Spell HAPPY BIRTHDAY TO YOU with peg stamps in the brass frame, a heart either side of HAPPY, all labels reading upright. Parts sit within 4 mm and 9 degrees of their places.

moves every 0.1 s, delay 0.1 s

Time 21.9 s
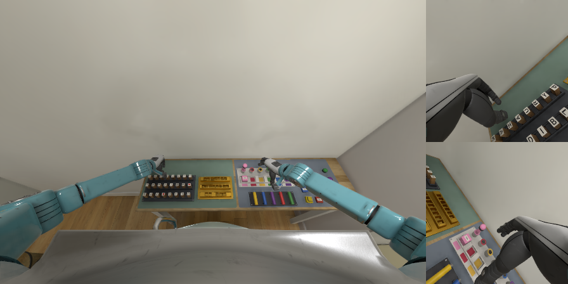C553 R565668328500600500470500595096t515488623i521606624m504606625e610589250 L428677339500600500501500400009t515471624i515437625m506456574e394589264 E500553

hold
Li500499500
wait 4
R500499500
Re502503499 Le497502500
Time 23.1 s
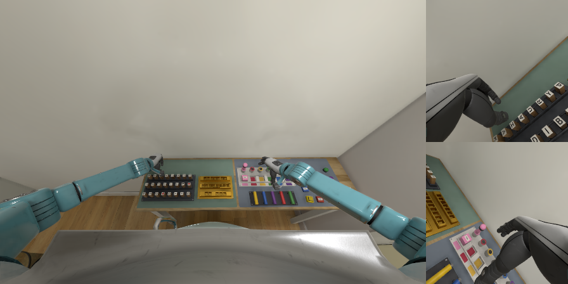C553 R565665328500600500470500595096t515488623i521606624m504606625e611588249 L426675340500600500501500400012t515472625i515435625m506456574e392587265 E500553

Re505508500 Le492506500
Re506508500 Le492507499
Re507509500 Le491508499
R500499500e507510501 Le491509499
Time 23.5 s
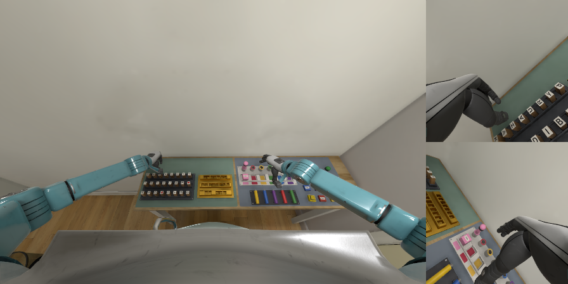C553 R565660327500600501470500595096t515488623i521606624m504606625e613586249 L426670340500600500501500400012t515472625i515435625m506456574e389584265 E500553

Re507510501 L500499500e491510499
Re507511501 Le491510500
Re507512501 Le491511500
Re507512502 Le491511500
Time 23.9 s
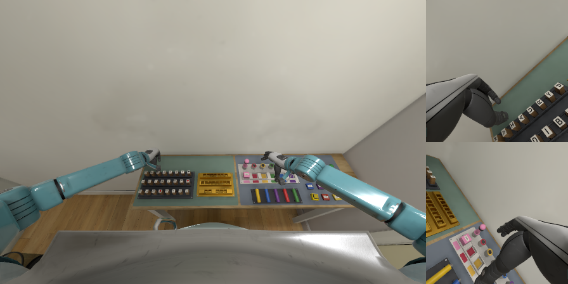C553 R565652327500600501470500595096t515488623i521606624m504606625e616582249 L426662340500600500501500400012t515472625i515435625m506456574e385581264 E500553

Re507511502 Le491511500
Re507511502 Le492511500
Re506512502 Le492511500
Re506512502 Le493512500
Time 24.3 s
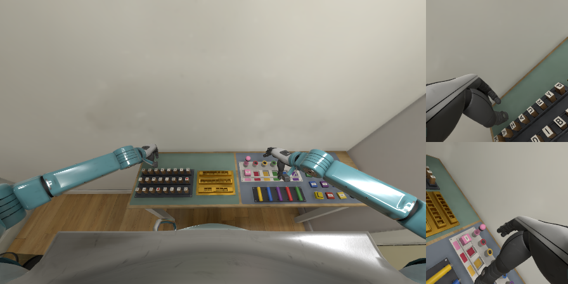C553 R565643326500600501470499595096t515488623i521606624m504606625e619578249 L426653339500600500501500400012t515472625i515435625m506456574e382576263 E500553

Re506511503 Le493512500
Re506511503 Le493511501
Re506512503 Le493511501
Re506512503 Le494512501
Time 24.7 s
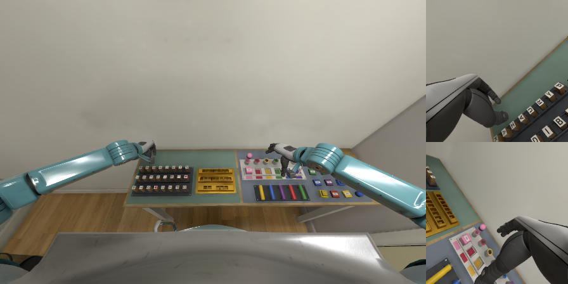C553 R565634326500600501470500595096t515488623i521606624m504606625e622574249 L426644338500600500501500400012t515472625i515435625m506456574e379572262 E500553

Re505512504 Le494512501
R500500501e505512504 Le494512501
Re505512504 Le494513501
Re505512504 Le495513501
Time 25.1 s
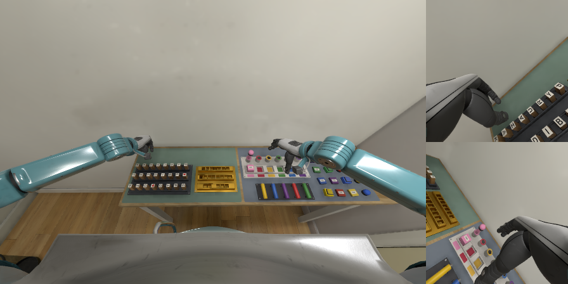C553 R565625324500600501470499595096t515488623i521606624m504606625e624570249 L426634337500600500501500400012t515472625i515435625m506456574e376568262 E500553

Re505512504 L500500500e495512502
Re505512504 Le495513502
Re504512504 Le495513502
Re503510504 Le496511502
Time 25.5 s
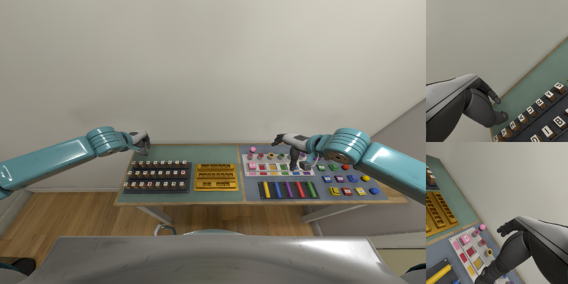C553 R565615323500600501470499595096t515488623i521606624m504606625e626565249 L426625335500600500501500400012t515472625i515435625m506456574e374564261 E500553

Re503508503 Le497509502
Re502507503 L500501500e498508501
R500501500e502507502 Le498507501
Re501506502 Le499506501
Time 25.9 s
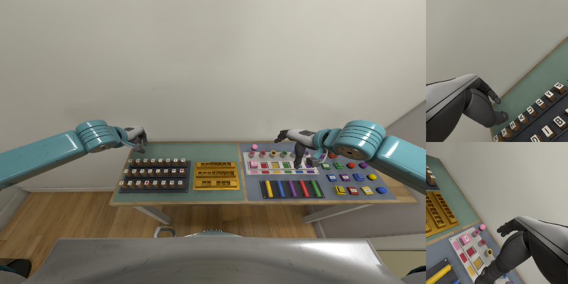C553 R565608321500600501470500595096t515488623i521606624m504606625e627562249 L426618334500600500501500400012t515472625i515435625m506456574e372561260 E500553

Re501505502 Le499505501
L500501500
Re501503501 Le499503501
hold
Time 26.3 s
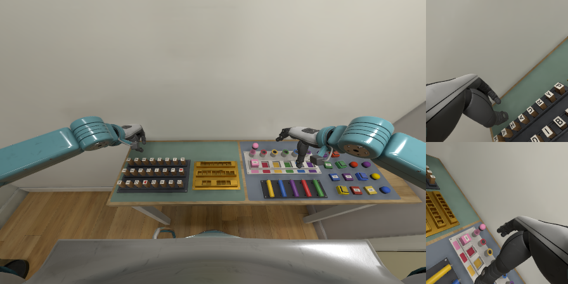C553 R566605320500600500470500595096t515488623i521606624m504606625e628561249 L426615333500600500501500400012t515472625i515435625m506456574e372560259 E500553

hold
hold
hold
hold
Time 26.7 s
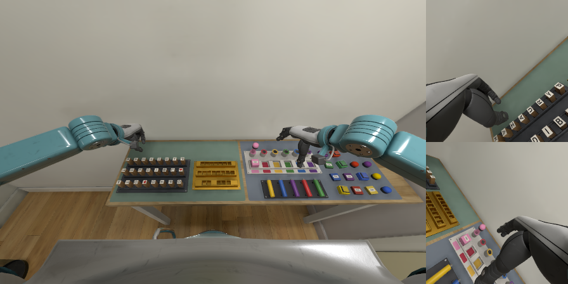C553 R566604320500600501470500595096t515488623i521606624m504606625e628560249 L426614333500600500501500400012t515472625i515435625m506456574e372560259 E500553

L500506500
L500513500
L500524500
L500533500
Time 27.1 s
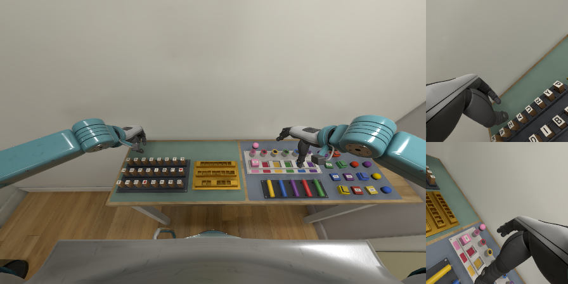C553 R566604320500600500470500595096t515488623i521606624m504606625e628560249 L426618333500600500501500400012t515472625i515435625m506456574e372560259 E500553

L501536500
L500533500
L500525500
L500517499
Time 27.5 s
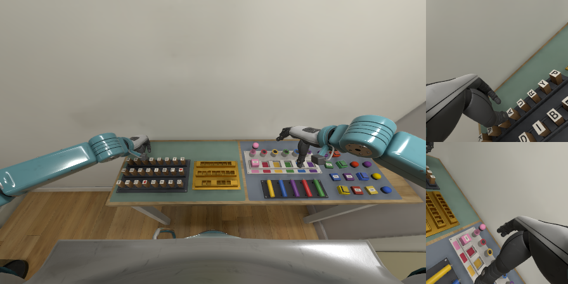C553 R566604320500600500470500595096t515488623i521606624m504606625e628560249 L426631333500600500501500400012t515472625i515435625m506456574e374566259 E500553

L500509499
hold
hold
hold
L500504501
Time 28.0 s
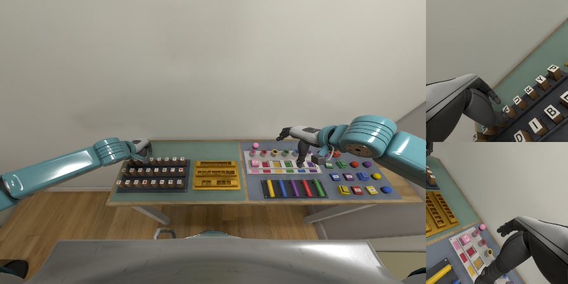C553 R566604320500600500470500595096t515488623i521606624m504606625e628560249 L426635332500600500501500400012t515472625i515435625m506456574e375568258 E500553

L500508501
L500513500
L500514500
L501512500
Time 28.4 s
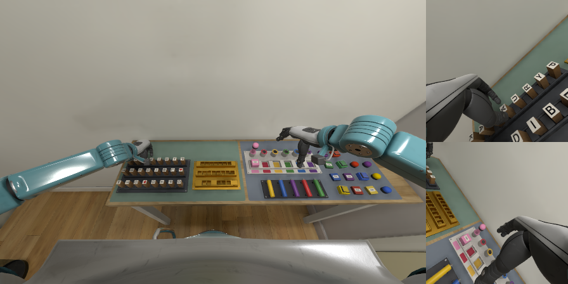C553 R566604320500600500470500595096t515488623i521606624m504606625e628560249 L426639333500600500501500400012t515472625i515435625m506456574e376570258 E500553

L500509500
L500505500
hold
hold
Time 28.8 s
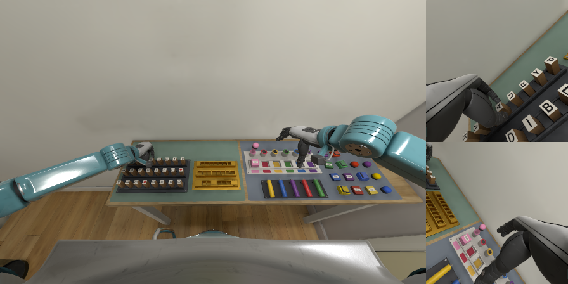C553 R566604320500600500470500595096t515488623i521606624m504606625e628560249 L426642333500600500501500400012t515472625i515435625m506456574e377572258 E500553

hold
Lt500493499i500504500
L500501500
Lt500494500i500504500
L500499500t500496500i501504500
L500494500t500499499i500503499
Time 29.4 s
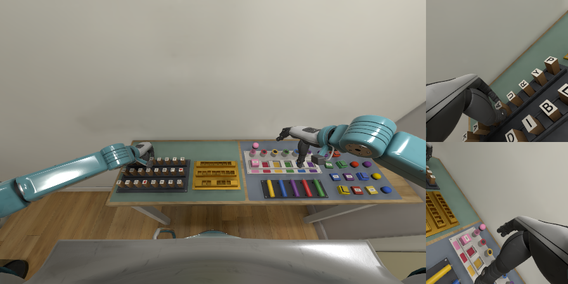C553 R566604320500600500470500595096t515488623i521606624m504606625e628560249 L426642333500600500501500400005t515467624i515438625m506456574e377572258 E500553

L500488500t500494498i501507498m500500498
L500479500500501500500t501489496i502512496m500500497
L500472500500504500500t501488496m500500497
L503469500500510500500t502487496i502511496m500500497
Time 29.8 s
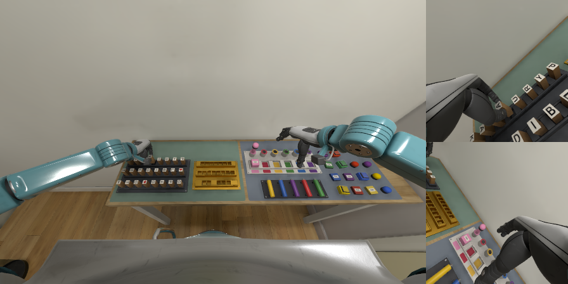C553 R566604320500600500470500595096t515488623i521606624m504606625e628560249 L427635333500600500500500400003t515466624i516440625m506456572e376570258 E500553

L508470500500515500500t501488496m500500497
L518477500500518500500m500500497e497487506
L527485500500519500500m500500497e502493511
L532492500500519500500
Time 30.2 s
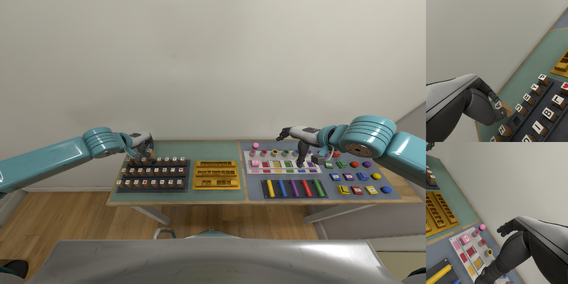C553 R566604320500600501470500595096t515488623i521606624m504606625e628560249 L432625333500600500478500402003t515466624i516440625m506456569e373563259 E500553

L533496499500519500500m500500497
L533498499500519500500
L534499499500519500500
L534500500500519500500m500500497
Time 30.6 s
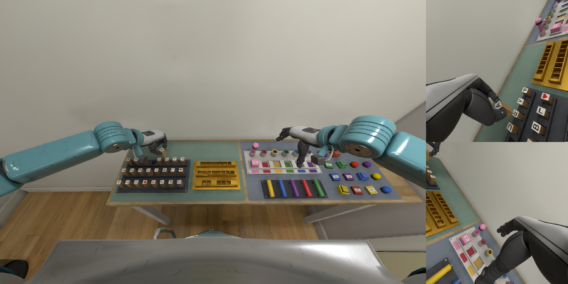C553 R566604320500600500470500595096t515488623i521606624m504606625e628560249 L445623332499600501452500412003t515466624i516440625m507456566e376564265 E500553

L534500500500519499500
L533500500500519499500
L533500500500519500500
L533500499500519500500
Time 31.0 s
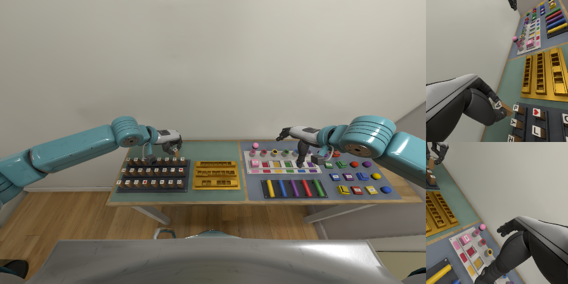C553 R566604320500600500470500595096t515488623i521606624m504606625e628560249 L460623332500600501430500429003t515466624i516440625m507456563e383567273 E500553

L534500499500519500500
L534500500500520500500
L533500500500520500500
L533500500500519500500
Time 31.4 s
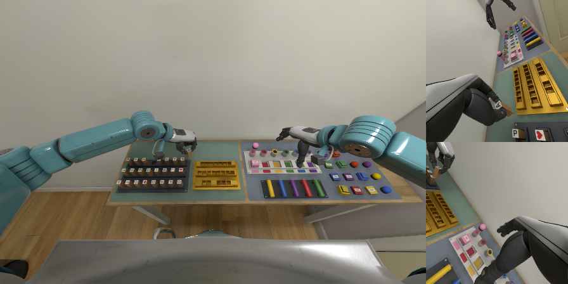C553 R566604320500600500470500595096t515488623i521606624m504606625e628560249 L474623332500600500413500451003t515466624i516440625m507456563e391568281 E500553

L533501499500519500500
L533503499500519500500e528500519
L532506499500519500500t502488497m500499500e530501518
L528513500500518500500e531505513
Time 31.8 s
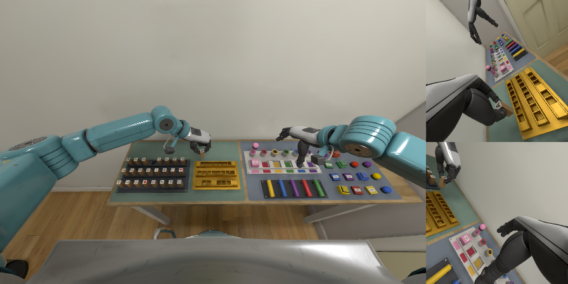C553 R566604320500600500470500595096t515488623i521606624m504606625e628560249 L488624332500600500403500477003t515466624i516440625m507456563e402569289 E500553

L523519500500516500500e529508508
L513524499500511500500
L504526499500506500500
L500520500500503500500
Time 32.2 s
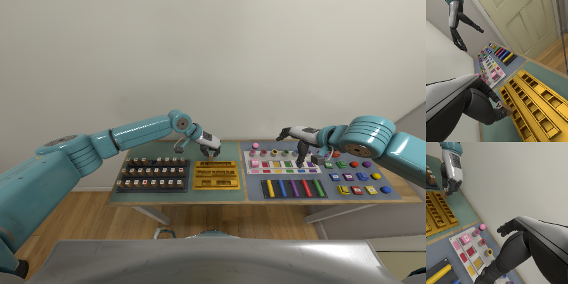C553 R566605320500600500470500595096t515488623i521606624m504606625e628560249 L495632332500600500400500497003t516465624i516440625m507455563e414572293 E500553

L500511501
L500504501
L500501500
hold
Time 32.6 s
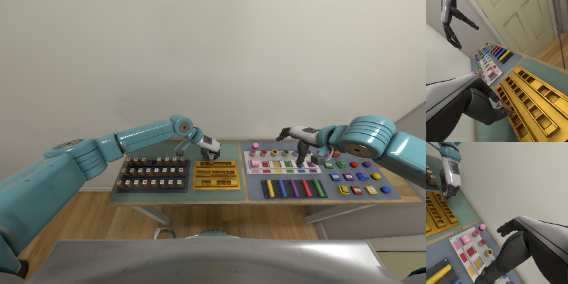C553 R566604320500600500470500595096t515488623i521606624m504606625e628560249 L496637332500600500400500499003t516465624i516440625m507455563e416574293 E500553

hold
L500503500
L500506500
L501509499
L500510499
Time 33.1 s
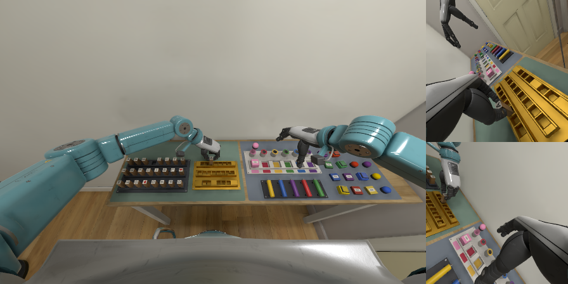C553 R566604320500600500470500595096t515488623i521606624m504606625e628560249 L496638332500600500400500499003t516465624i516440625m507455563e416575292 E500553

L500509500
L500507500
L500504500
L500502500
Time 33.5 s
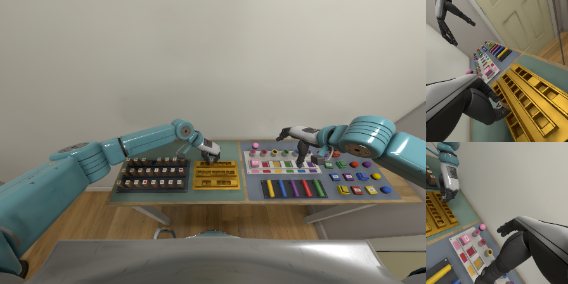C553 R566604320500600500470500595096t515488623i521606624m504606625e628560249 L496642332500600500400500499003t516466624i516440625m507455563e417577292 E500553

hold
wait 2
Lt501494498i501506498
L500501500t501500500i500501500
L500500500t500501500i500499500
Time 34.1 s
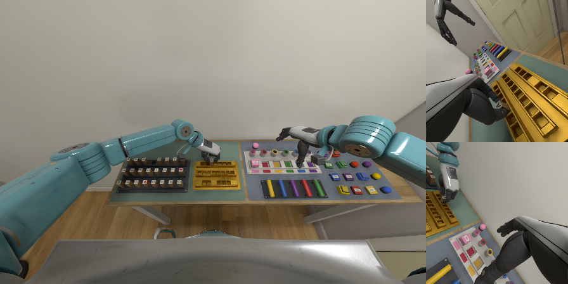C553 R566604320500600500470500595096t515488623i521606624m504606625e628560249 L496642332500600500400500499004t516466624i516439625m507455563e418577292 E500553

L500499500t500502500i500498500
L500494500t500502500i500498500
L499488500t500503500i500497500
L494480499i500498500
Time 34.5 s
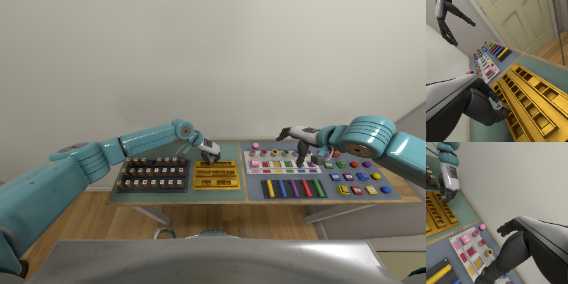C553 R566604320500600500470500595096t515488623i521606624m504606625e628560249 L496641332500600500400500499007t516468624i516437625m507455563e417577292 E500553

L487474495t500503500m500499503
L474477490t499502500i499499500m500500506
L461485485e459489487
L452493482500500500500m500502507e454490480
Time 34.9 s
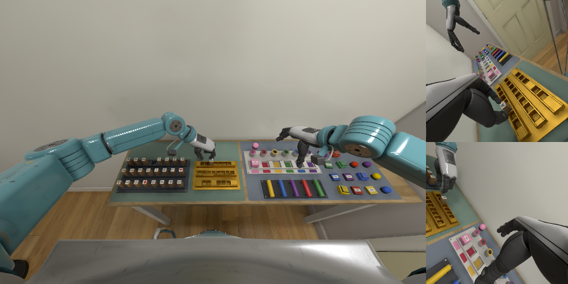C553 R565604320500600500470500595096t515488623i521606624m504606625e628560249 L488631329500600500400500499011t516471624i516435625m507455567e409573291 E500553

L449498481e456491475
L449500480e459491471
L449500480m499500502e462489469
L449501481m499500502e465488468
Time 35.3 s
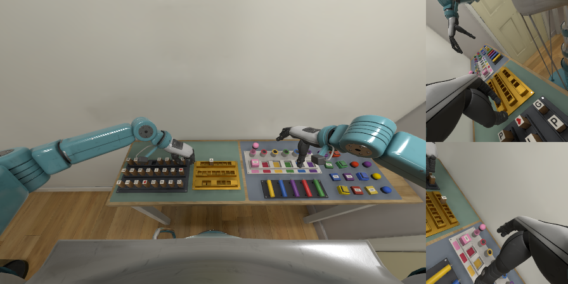C553 R566604320500600501470500595096t515488623i521606624m504606625e628560249 L467630321500600501400500499011t515472624i515435625m507457572e391568281 E500553

L449501481e467486467
L449501481e470484467
L449501481
L451503482
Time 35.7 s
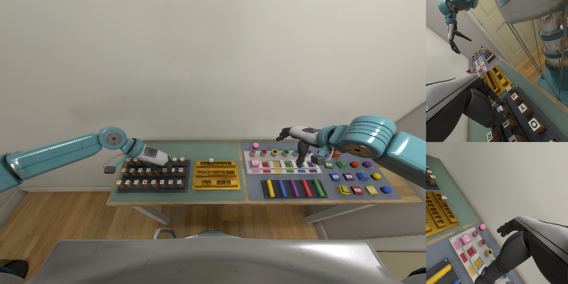C553 R566604320500600500470500595096t515488623i521606624m504606625e628560248 L445630312500600501400500499011t515472624i515435625m506457574e376563267 E500553

L455507483
L465515487
L476521491
L488521496
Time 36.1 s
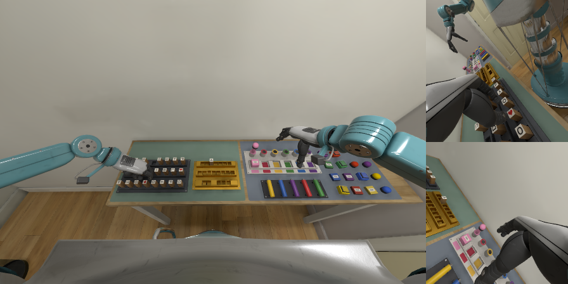C553 R566604320500600501470500595096t515488623i521606624m504606625e628560249 L428635306500600501400500499011t515472624i515435625m506457574e369557255 E500553

L496517499
L501512500
L501509500
hold
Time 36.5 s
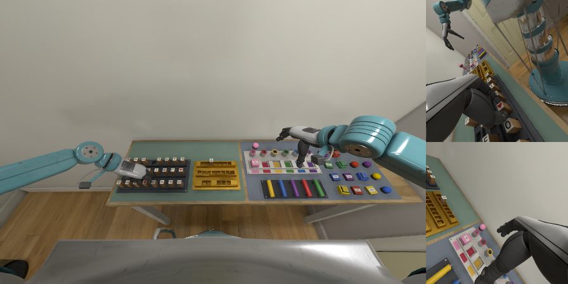C553 R566604320500600500470500595096t515488623i521606624m504606625e628560249 L427641305500600500400500499011t515472624i515435625m506457574e370560255 E500553

hold
hold
L500500500t500497500i500502500
L500501500t500495500i500504500
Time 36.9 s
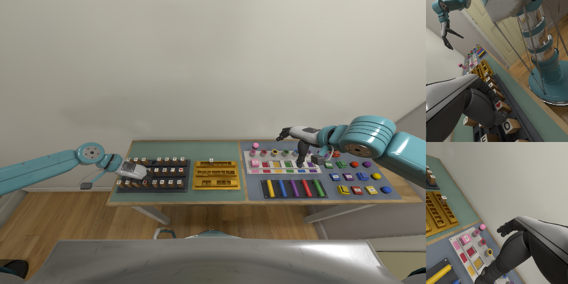C553 R566604320500600500470500595096t515488623i521606624m504606625e628560249 L427642305500600500400500499011t515472624i515435625m506457574e370560255 E500553

Lt500495500
L500498500t500495500i500505500
L500493500t500495500i501505500
L500488500t500498499i500502499
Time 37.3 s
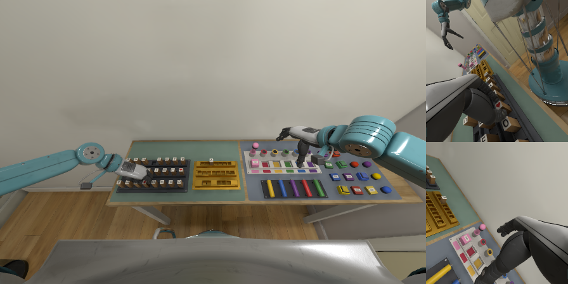C553 R566604320500600500470500595096t515488623i521606624m504606625e628560249 L426641305500600500400500499004t515467625i515438626m506457574e370560255 E500553

L500481500500498500500t501494498i501506498m500500499
L500473500500496500500t501489496i502511496m501500497
L502470501500491499500t501487496i502512496
L505471503500485499500t501487496i502512496m500500497
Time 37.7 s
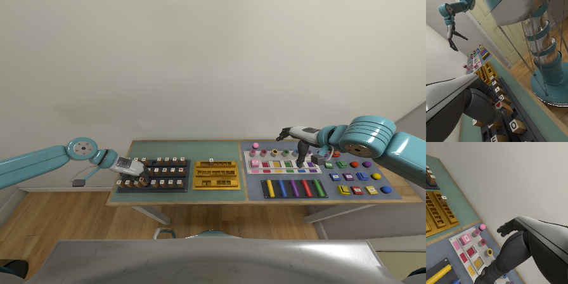C553 R566604320500600500470500595096t515488623i521606624m504606625e628560249 L427632305500600501400500495003t515466624i516440625m506457572e368556253 E500553

L513477506500482500500m500500497
L522484509500481500500m500500497
L527491512500481500500m500500497
L529495512500481500500
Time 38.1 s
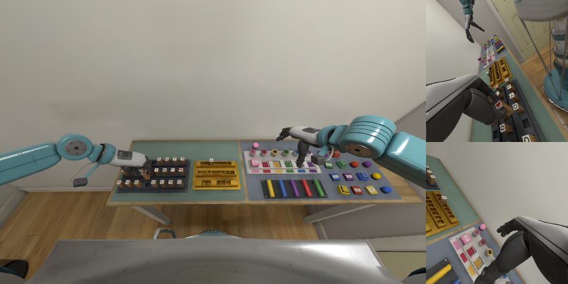C553 R566604320500600500470500595096t515488623i521606624m504606625e628560249 L433624308500600501405500469002t515465624i516440625m507457569e367552251 E500553

L529498512500480500500m500500497e507509515
L529499512500480499500
L529499513500481499500
L529500513500481500500m500500497
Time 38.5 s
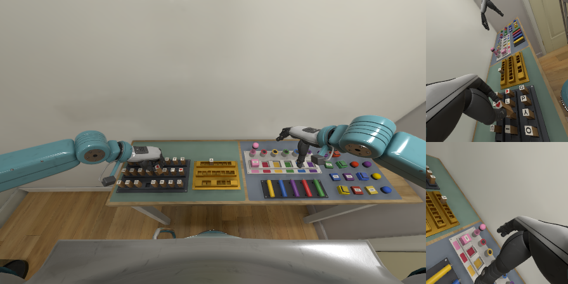C553 R566604320500600500470500595096t515488623i521606624m504606625e628560249 L445623313500600500417500444002t515465624i516440625m507457566e370556257 E500553

L529500513500480500500
L529500513500480499500
L529500513500480499500m500499499
L528499513500480500500
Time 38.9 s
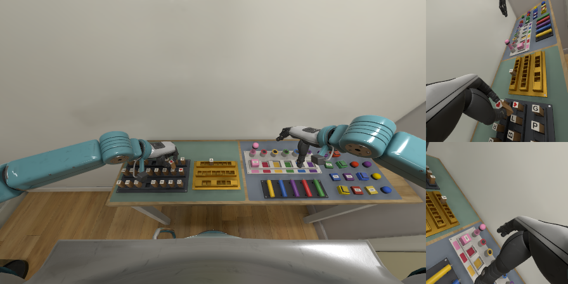C553 R566604320500600500470500595096t515488623i521606624m504606625e628560249 L457623319500600500435500424002t515465624i516440625m507456563e377566265 E500553

L528500512501480500500
L529500512501481500500
L529501512500481500500
L529501513500481500500
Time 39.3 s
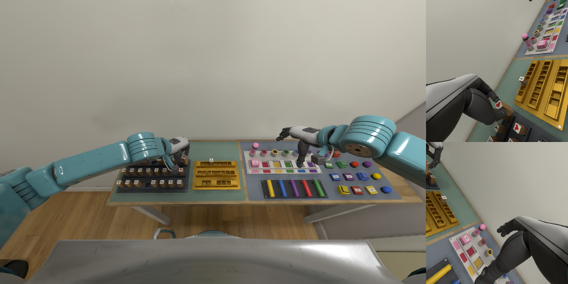C553 R566604320500600500470500595096t515488623i521606624m504606625e628560249 L469623324500600500459500409003t515465624i516440625m507456563e389576273 E500553

L528504513500481500500e541516518
L527507512500481500500e541514516
L524513510500481500500
L519519508501483500500
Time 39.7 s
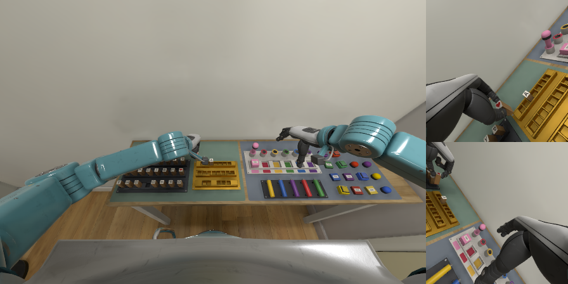C553 R566604320500600500470500595096t515488623i521606624m504606625e628560249 L481625330500600500487500401003t515465624i516440625m507456563e406584280 E500553

L511524504501489500500
L503524501500494501500
L500518500
L500511500
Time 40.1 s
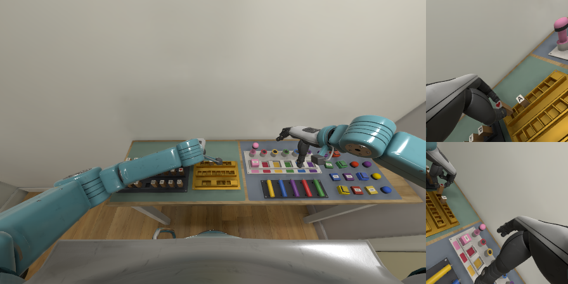C553 R566604320500600500470500595096t515488623i521606624m504606625e628560249 L485634331500600500502500400003t515465624i516440625m507456563e416589280 E500553

L500505500
hold
hold
L499503500t502488496m500499500
L499506500
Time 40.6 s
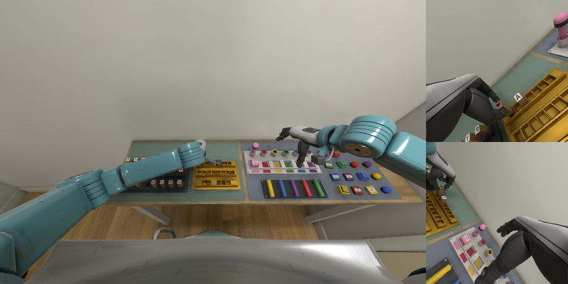C553 R566604320500600500470500595096t515488623i521606624m504606625e628560249 L485636331500600500501500400003t515465624i516440625m507456563e417590279 E500553

L499509500
L500510500
L500510500
L500508500
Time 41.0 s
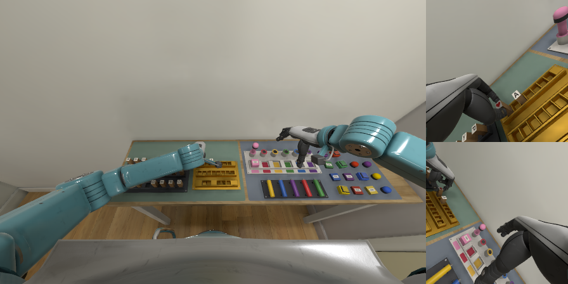C553 R566604320500600500470500595096t515488623i521606624m504606625e628560249 L485640331500600500501500400003t516465624i516440625m507455563e417591278 E500553

L500505500
hold
hold
hold
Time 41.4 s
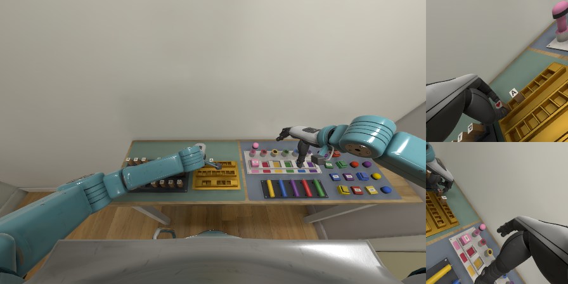C553 R566604320500600500470500595096t515488623i521606624m504606625e628560249 L485642331500600500501500400003t516465624i516440625m507455563e417592278 E500553

L500500500t501494498i501506498
Lt499500500i500501500
Lt500501500i500499500
L500499500t500501500i500498500
L500495500t500502500i500498500
L499489500t500503500i500497500
